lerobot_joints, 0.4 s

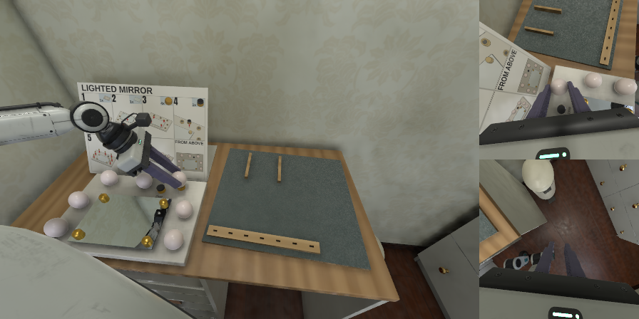R joints 75 84 -78 120 -93 89 57, 355 -384 923, 0 0 -100, -35 -94 0, 27. L joints 72 94 -87 113 103 -52 142, 411 376 899, 31 -37 -87, -76 -64 0, 44. Torso joints 375. Base. Head 26 44. Camera 144 36 1348, 65 31 -70, 44 -90 0
{"right_j1.pos": 75.4, "right_j2.pos": 83.5, "right_j3.pos": -78.0, "right_j4.pos": 120.4, "right_j5.pos": -92.7, "right_j6.pos": 88.7, "right_j7.pos": 57.2, "right_grip.pos": 21, "left_j1.pos": 72.0, "left_j2.pos": 93.7, "left_j3.pos": -86.9, "left_j4.pos": 113.0, "left_j5.pos": 103.1, "left_j6.pos": -51.6, "left_j7.pos": 141.9, "left_grip.pos": 34, "t1.pos": 375.1, "forward.pos": 0.0, "left.pos": 0.0, "turn_left.pos": 0.0, "pan.pos": 25.8, "tilt.pos": 44.1}

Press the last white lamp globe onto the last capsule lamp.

{"right_j1.pos": 75.4, "right_j2.pos": 83.2, "right_j3.pos": -78.0, "right_j4.pos": 120.2, "right_j5.pos": -92.7, "right_j6.pos": 88.9, "right_j7.pos": 57.4, "right_grip.pos": 21, "left_j1.pos": 69.1, "left_j2.pos": 92.0, "left_j3.pos": -89.1, "left_j4.pos": 111.0, "left_j5.pos": 102.4, "left_j6.pos": -47.1, "left_j7.pos": 140.2, "left_grip.pos": 27, "t1.pos": 375.0, "forward.pos": 0.0, "left.pos": -0.1, "turn_left.pos": 0.0, "pan.pos": 25.7, "tilt.pos": 44.1}
